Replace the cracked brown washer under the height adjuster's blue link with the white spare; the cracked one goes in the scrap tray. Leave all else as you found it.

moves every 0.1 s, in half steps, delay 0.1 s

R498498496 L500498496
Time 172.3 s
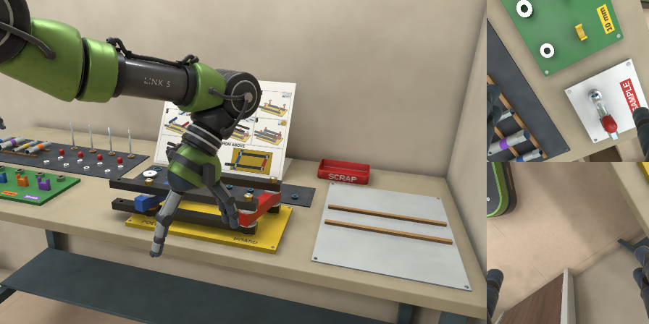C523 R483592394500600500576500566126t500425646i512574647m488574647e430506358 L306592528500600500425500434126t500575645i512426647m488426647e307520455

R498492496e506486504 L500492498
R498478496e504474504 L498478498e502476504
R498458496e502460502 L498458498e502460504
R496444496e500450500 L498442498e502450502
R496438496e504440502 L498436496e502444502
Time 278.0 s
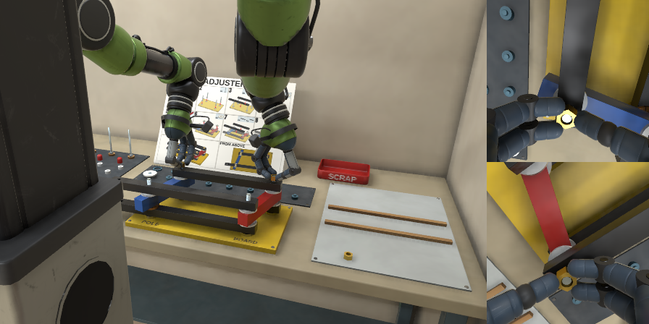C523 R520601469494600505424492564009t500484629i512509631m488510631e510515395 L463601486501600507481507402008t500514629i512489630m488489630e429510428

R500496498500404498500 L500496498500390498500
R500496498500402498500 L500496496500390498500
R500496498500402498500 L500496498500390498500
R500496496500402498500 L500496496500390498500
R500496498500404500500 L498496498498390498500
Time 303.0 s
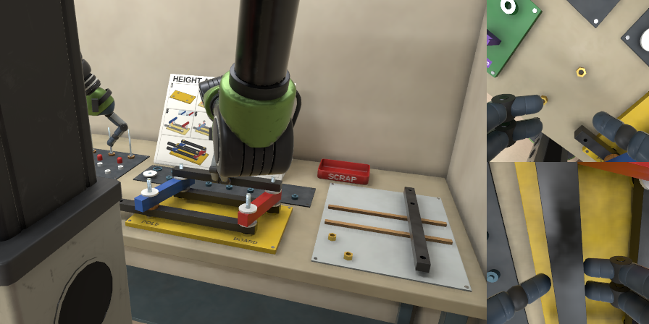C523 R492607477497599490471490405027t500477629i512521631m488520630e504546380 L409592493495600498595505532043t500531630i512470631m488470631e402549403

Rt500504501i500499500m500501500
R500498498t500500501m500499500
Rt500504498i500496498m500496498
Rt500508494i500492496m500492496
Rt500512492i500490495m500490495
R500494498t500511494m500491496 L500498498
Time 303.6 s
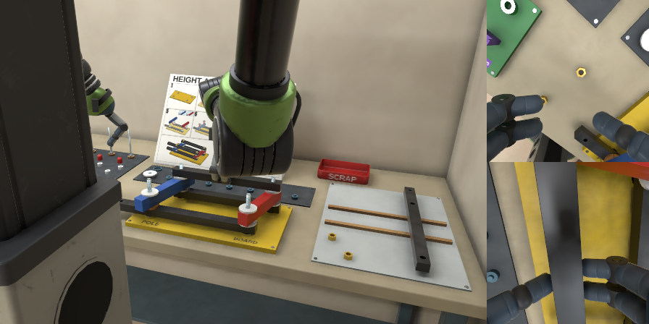C523 R492607477497599490471490405021t500481628i512518630m488518630e504546380 L409592493495600498595505532043t500531630i512470631m488470631e402549403

R500488498i500490496m500491496
R500484498
R500480498
R502476498i500491496
R502472498
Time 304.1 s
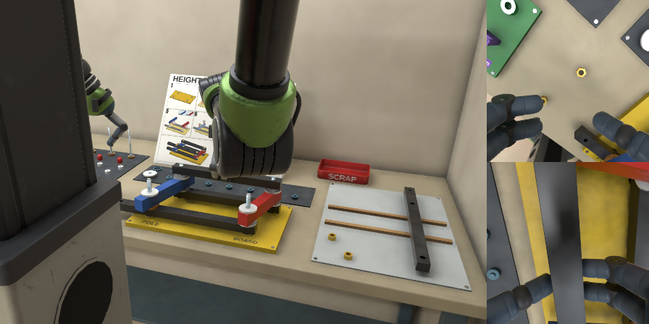C523 R492605477497599490471490405020t500481628i512517630m488517630e504546380 L409592493495600498595505532043t500531630i512470631m488470631e402549403

R502470498
R500468498
R500468498
R500468498
R500468498
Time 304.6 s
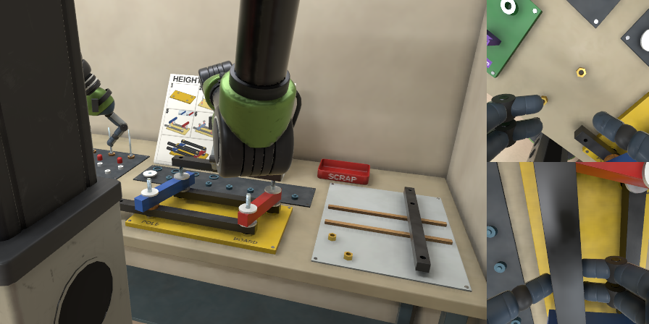C523 R492599477497600491471490405020t500481628i512517630m488517630e504546380 L409592493495600498595505532043t500531630i512470631m488470631e402549403

R500468498
R502476498
hold
R502492498
hold
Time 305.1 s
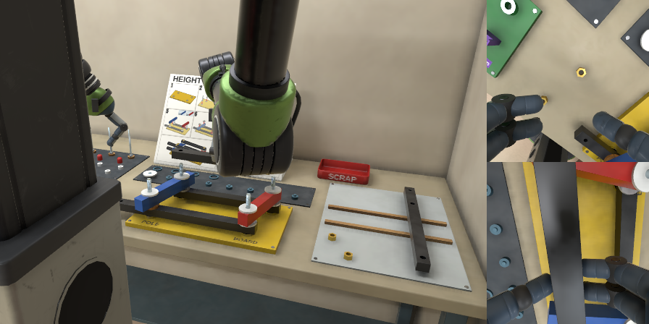C523 R492595477497600490471490405020t500481628i512517630m488518630e504546381 L409592493495600498595505532043t500531630i512470631m488470631e402549403

R500496498
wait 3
R502498496
hold
hold
R502496498
hold
hold
R523496494502510500500
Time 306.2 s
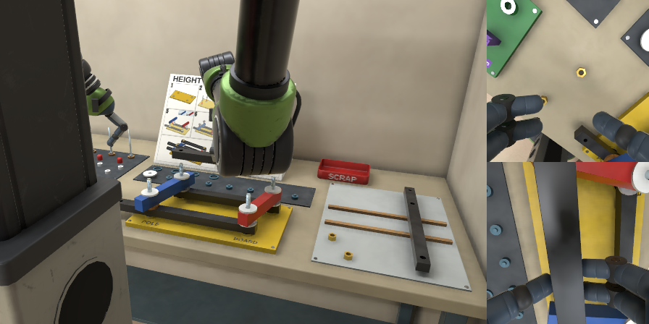C523 R492595477497599490471490405020t500481628i512517630m488518630e504546381 L409592493495600498595505532043t500531630i512470631m488470631e402549403

R545496489502522500500
R573496483500536500500
R592496480500544500500
R606498477500550500500
R614498476500554500500
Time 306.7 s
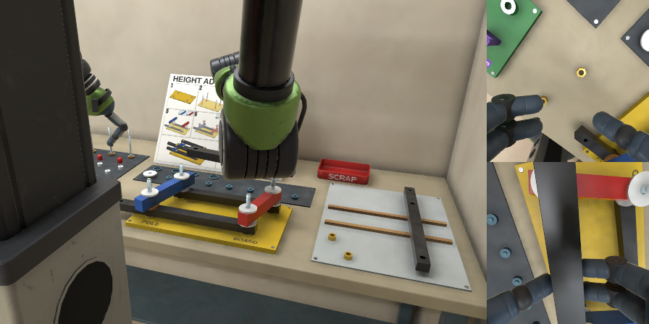C523 R502595475495600491456490411020t500481628i512517630m488518630e506547379 L409592493495600498595505532043t500531630i512470631m488470631e402549403

R616496476500556500500
R618494476500558498500
R618496474500558498500
R618496474500556498500
R618496474498556498500
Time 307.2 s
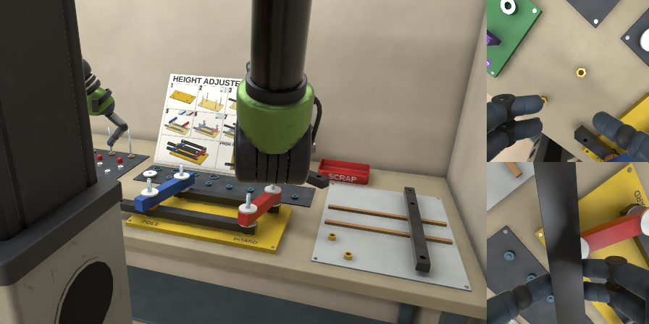C523 R525595471492600494425490435020t500481628i512517630m488517630e511548377 L409592493495600498595505532043t500531630i512470631m488470631e402549403

R618496476500556500500
R618496476500558500500
R616496476500558498500
R616494474498556498500
R616494474498556498500 L504498496500502500500
